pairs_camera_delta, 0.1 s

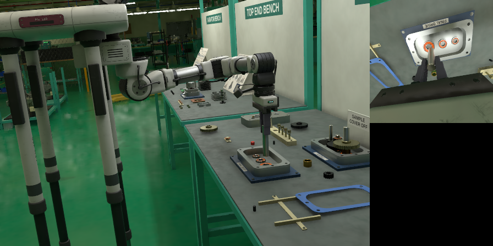R 269 24 1287, 8 97 24, -15 -22 96, 20. Base. Camera 1309, -9 -97 -23

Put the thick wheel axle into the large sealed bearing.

position x=-1 y=+21 z=-4 rotation rx=-0.2 ry=+0.0 rz=+0.0 grip=-19 | base forward=+0 left=+0 turn_left=+0.0
